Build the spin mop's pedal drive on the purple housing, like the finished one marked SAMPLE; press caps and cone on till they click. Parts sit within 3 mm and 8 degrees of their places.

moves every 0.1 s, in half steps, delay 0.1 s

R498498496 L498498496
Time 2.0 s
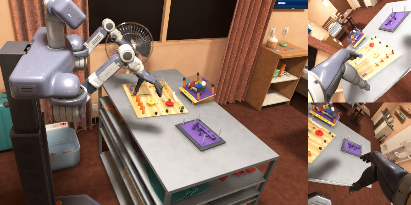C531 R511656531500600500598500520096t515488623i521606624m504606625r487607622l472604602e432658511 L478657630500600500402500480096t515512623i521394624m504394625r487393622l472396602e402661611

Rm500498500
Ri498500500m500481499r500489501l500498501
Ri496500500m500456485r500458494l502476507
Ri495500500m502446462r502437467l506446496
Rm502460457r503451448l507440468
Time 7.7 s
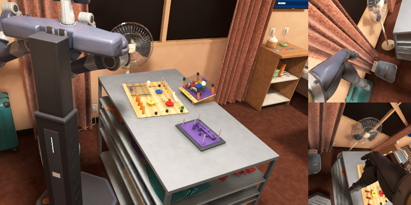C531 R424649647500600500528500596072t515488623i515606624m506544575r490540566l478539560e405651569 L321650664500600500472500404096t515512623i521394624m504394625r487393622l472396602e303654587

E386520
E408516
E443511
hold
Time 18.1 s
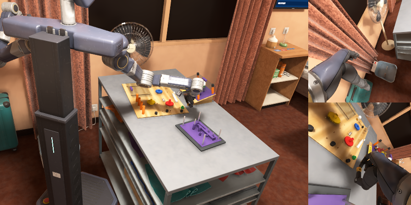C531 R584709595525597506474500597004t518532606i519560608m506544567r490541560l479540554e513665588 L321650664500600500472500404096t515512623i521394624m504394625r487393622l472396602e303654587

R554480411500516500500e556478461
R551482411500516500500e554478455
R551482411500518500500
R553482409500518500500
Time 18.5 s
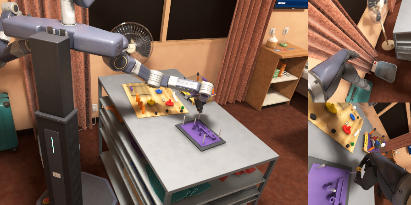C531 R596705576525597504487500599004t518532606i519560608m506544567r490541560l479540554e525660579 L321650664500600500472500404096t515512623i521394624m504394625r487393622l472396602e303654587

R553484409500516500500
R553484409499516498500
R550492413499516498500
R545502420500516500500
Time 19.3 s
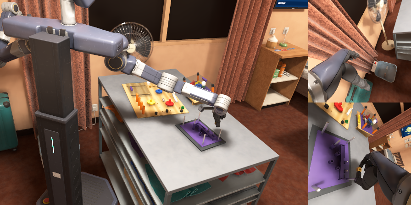C531 R613707546525597499506499600004t518533606i518560608m506544567r490542560l478541554e537654556 L321650663500600500472500404096t515512623i521394624m504394625r487393622l472396602e303654587

Rm500500501l501500500
Rr500500501l501499501
R499500498i500497499
R499500498
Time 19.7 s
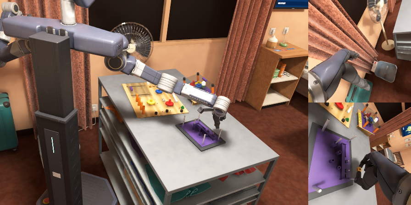C531 R613708546526597498506500600004t518533606i518560608m506544567r490542560l479540554e537654556 L321650664500600500472500404096t515512623i521394624m504394625r487393622l472396602e303654587

hold
hold
hold
hold
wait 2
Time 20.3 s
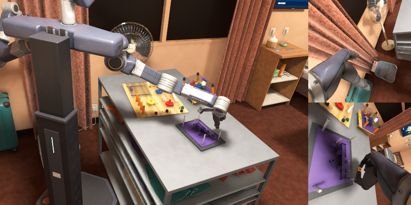C531 R613708546526597498506500600005t518533606i518560608m506544567r490542560l479540554e537654556 L321650663500600500472500404096t515512623i521394624m504394625r487393622l472396602e303654587

R497498500
hold
hold
hold
R499514498
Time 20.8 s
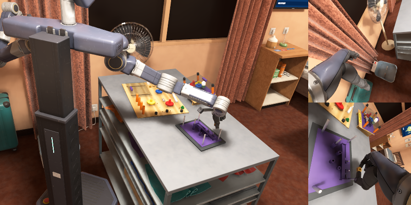C531 R613708546526597499506500600005t518533606i518560608m506544567r490542560l479540554e536654556 L321650664500600500472500404096t515512623i521394624m504394625r487393622l472396602e303654587

R498528501
R498536501e499504496
R499534498
R499532498
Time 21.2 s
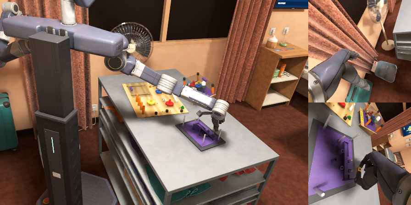C531 R613715547525597498506500600005t518533606i518560608m506544567r490542560l479540554e536655555 L321650664500600500472500404096t515512623i521394624m504394625r487393622l472396602e303654587

R499530498
R499518498
hold
hold
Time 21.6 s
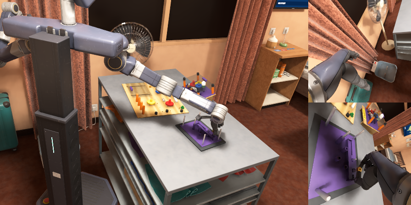C531 R613719547526597499506500600005t518533606i518560608m506544567r490542560l479540554e536657553 L321650663500600500472500404096t515512623i521394624m504394625r487393622l472396602e303654587

hold
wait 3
R499502498
R500504497
R500508497
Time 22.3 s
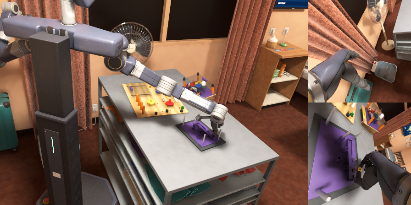C531 R613720547526597498506500600005t518533606i518560608m506544567r490542560l479540554e536657553 L321650664500600500472500404096t515512623i521394624m504394625r487393622l472396602e303654587

R499510498
R496510498
R498508497
R499504498
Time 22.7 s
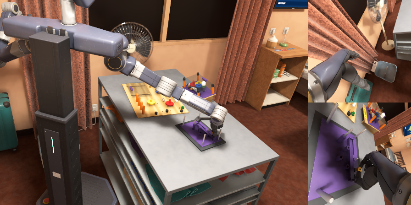C531 R613722547526597499506500600005t518533606i518560608m506544567r490542560l479540554e536657552 L321650664500600500472500404096t515512623i521394624m504394625r487393622l472396602e303654587

hold
hold
R499502498
hold
hold
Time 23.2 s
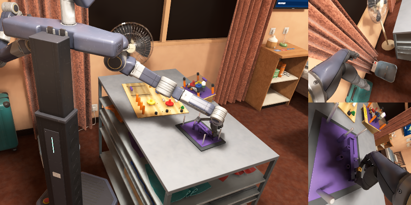C531 R613723547526597498506500600005t518533606i518560608m506544567r490542560l479540554e535657552 L321650664500600500472500404096t515512623i521394624m504394625r487393622l472396602e303654587

R499500498
hold
hold
Rt499500500
Rt499500500i500499500
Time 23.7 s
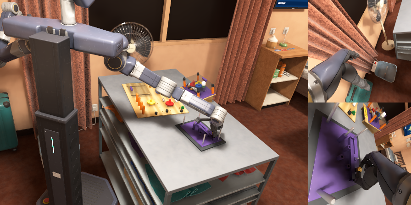C531 R613723547526597498506500600005t518532606i518560608m506544567r490542560l479540554e535657552 L321650664500600500472500404096t515512623i521394624m504394625r487393622l472396602e303654587

Rt500499500i500501500
Rt501498500i500502500
Rt501496500i500503499
Rt500496500i499504500
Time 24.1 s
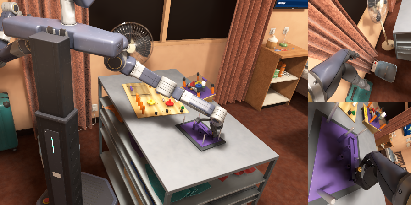C531 R613723547526597498506500600009t518529606i518563608m506544567r490542560l479540554e535657552 L321650664500600500472500404096t515512623i521394624m504394625r487393622l472396602e303654587

Ri499504500m500500502r500500502l500500502
Rt499499500m500500504
Rm500500505r500500502l500500503
Rm500500504r500500502
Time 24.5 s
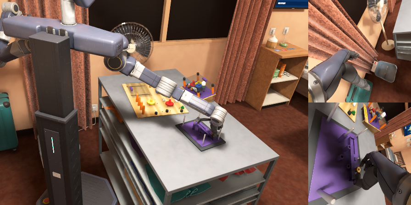C531 R613723547526597498506500600013t518527606i517566608m506544572r490542562l478540557e535657552 L321650664500600500472500404096t515512623i521394624m504394625r487393622l472396602e303654587

Rm500500503r500500502
Rr500500502l500500501
Rl500500501
R497494500t500498500i500503500r500499501
R495468506500498500500r500499501
R486442518500496500500l501499501
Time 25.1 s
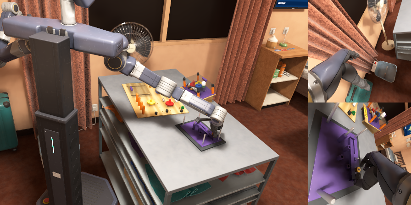C531 R613722547525597499506500600015t517526606i517568608m506544574r490541565l478540559e535657554 L321650663500600500472500404096t515512623i521394624m504394625r487393622l472396602e303654587

R469442545500492500500r500499501
R450458571501488502500
R443470584501484502500e460518581
R441476585500484500500e458516578
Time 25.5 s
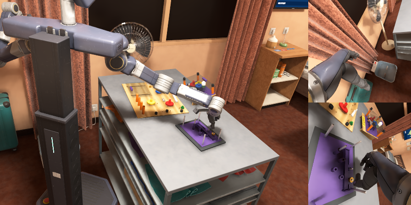C531 R605711558526597501499500600016t518525606i517569608m506544574r490540566l479539559e529660569 L321650664500600500472500404096t515512623i521394624m504394625r487393622l472396602e303654587

R441482585500484500500e452518570
R440488587501484502500e448518561
R440496587501484502500e446518555
R440504587501484502500e444518549
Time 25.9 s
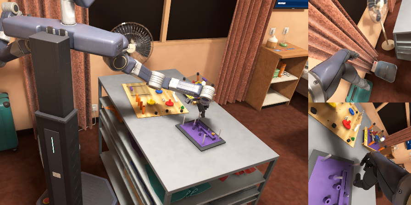C531 R592707578526597504487500599016t518525606i517569608m506544574r490540566l479539560e518664584 L321650664500600500472500404096t515512623i521394624m504394625r487393622l472396602e303654587

R441506585500482500500e443518544
R441506585500482500500
R442506587501484502500
R441506588501484502500
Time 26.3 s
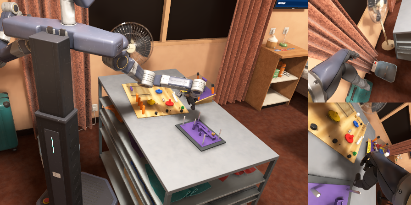C531 R579709597525597507474500597016t518525606i517569608m506544574r490540566l479539560e505668592 L321650664500600500472500404096t515512623i521394624m504394625r487393622l472396602e303654587

R441504585500484500500e442506530
R441506585500484500500
R442506587500484500500
R442506587501484502500
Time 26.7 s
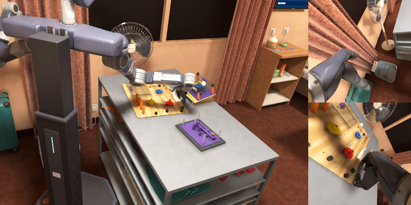C531 R566710617524597509463500593016t518525606i517569608m506544574r490540566l479539560e493670598 L321650664500600500472500404096t515512623i521394624m504394625r487393622l472396602e303654587

R442504587501484502500e454498519
R441504585500484500500e457494519
R441504585502484499500e460494517
R442504587502484499500
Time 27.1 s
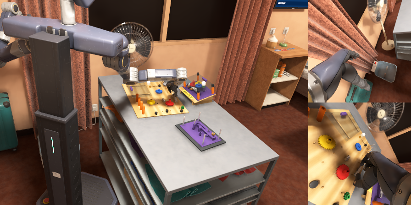C531 R552712639522597512451500587016t518525606i517569608m506544574r490540566l479539560e483669601 L321650664500600500472500404096t515512623i521394624m504394625r487393622l472396602e303654587

R442506587500484500500
R441506585501484502500
R441506585501482502500
R444504586502484499500e486480518
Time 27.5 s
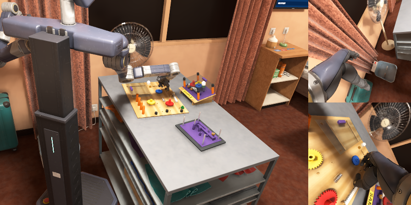C531 R540713656521597515442500581016t518525606i517569608m506544574r490540566l479539560e478667604 L321650664500600500472500404096t515512623i521394624m504394625r487393622l472396602e303654587

R444504586502484499500e490476520
R441504585501484502500
R444508583500484500500
R451512576502486499500
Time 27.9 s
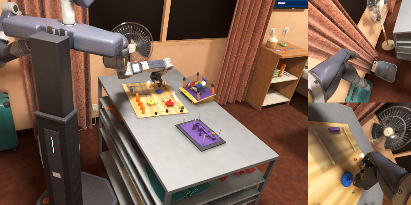C531 R528714675518597517432500573016t518525606i517569608m506544574r490540566l479539560e477662608 L321650664500600500472500404096t515512623i521394624m504394625r487393622l472396602e303654587

R467524549503490500500
R485532523
R496522505
hold
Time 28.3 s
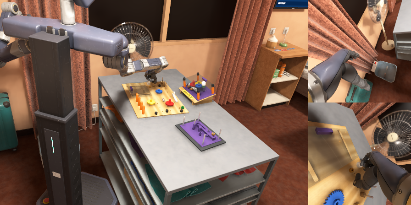C531 R521720685518597518428500569016t518525606i517569608m506544574r490540566l479539560e479661608 L321650664500600500472500404096t515512623i521394624m504394625r487393622l472396602e303654587

R500500497
hold
hold
hold
